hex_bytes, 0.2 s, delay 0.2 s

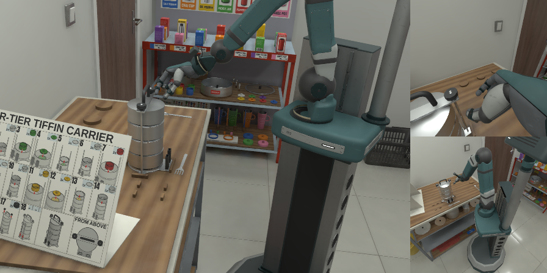R -109 505 1312, -51 72 -47, -62 7 78, 22, tips 15 21 124, 15 72 126, 6 43 75. Base. Camera 1620, 3 45 90, 100 -6 0

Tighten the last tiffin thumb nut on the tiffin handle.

99F77D6F78E26C6754C4D800800800800800800800800800800800800
